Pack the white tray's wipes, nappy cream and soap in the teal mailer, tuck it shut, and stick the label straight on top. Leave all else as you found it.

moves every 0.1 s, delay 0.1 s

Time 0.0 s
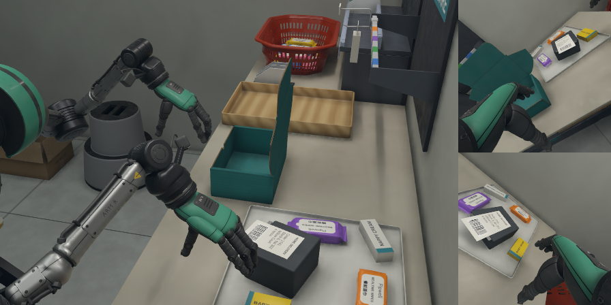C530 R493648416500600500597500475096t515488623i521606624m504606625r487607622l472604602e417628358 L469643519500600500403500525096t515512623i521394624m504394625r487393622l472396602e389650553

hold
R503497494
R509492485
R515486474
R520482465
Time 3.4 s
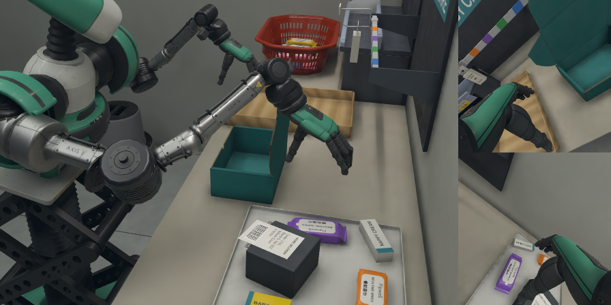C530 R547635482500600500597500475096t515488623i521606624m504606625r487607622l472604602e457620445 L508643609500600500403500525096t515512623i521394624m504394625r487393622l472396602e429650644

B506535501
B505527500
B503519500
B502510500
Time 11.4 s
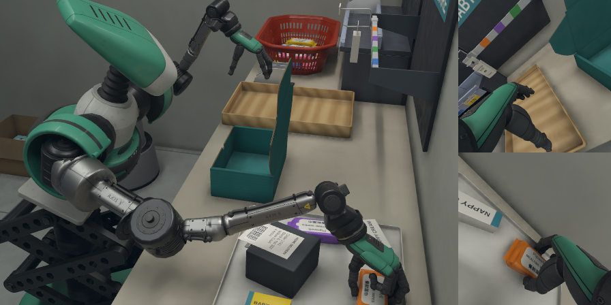C530 R569680426495598483596500473049t515515624i524579626m506578626r490540566l478539559e464652439 L515643623500600501403500525096t515512623i521394624m504394625r487393622l472396602e452662660

Rt500504500i500494500m500494500
Rt500504499i500496499m500496499
Rt501516497i499491498m500490497r500500498l501501498
Rt502527494i498486497m500485495r500500497
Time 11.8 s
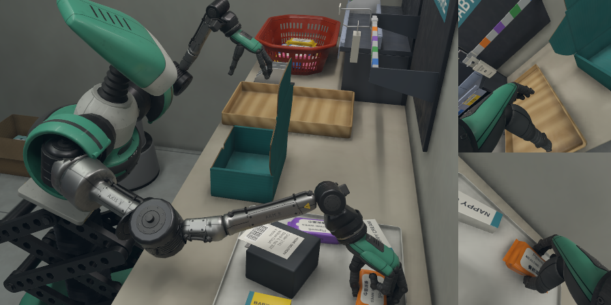C530 R569680426495598483596500473041t515518624i524573625m506573626r490540565l479539559e464652439 L515643623500600501403500525096t515512623i521394624m504394625r487393622l472396602e452662660

Rt502529492i498485497m500485495l501500497
Rt502526493i499486497m500486496r500500497l501500498
Rt501518495r500500497l500500498
Rt500510498i500493499m499492499l500500498
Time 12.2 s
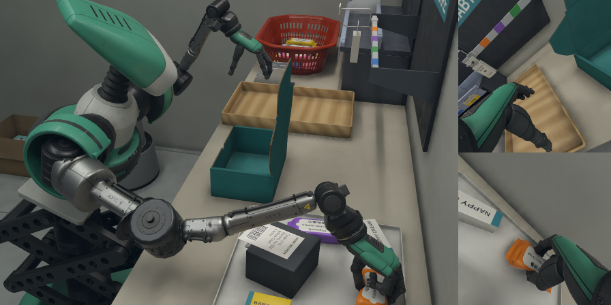C530 R569681426495598483596500473018t517532622i523565624m507565624r490540562l479540556e464653439 L515643623500600501403500525096t515512623i521394624m504394625r487393622l472396602e452662660

Rt499504500i500496500m499495500r500500497l500500498
Rt499498501i500499501m500498501l500501498
Rr500501498
Ri500497500m500495499
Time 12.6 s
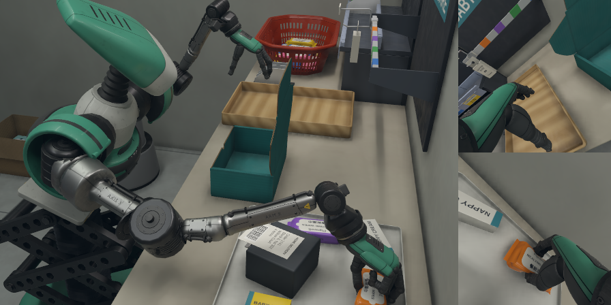C530 R569680426495598483596500473029t515523625i523567626m506567626r490540559l479540554e464652439 L515643623500600501403500525096t515512623i521394624m504394625r487393622l472396602e452662660

R500500500i500496499r500501500l500500501
Rt500507499m499495498r500501502
Rt500506499i500497499l501499502
Rr500500503l501499502
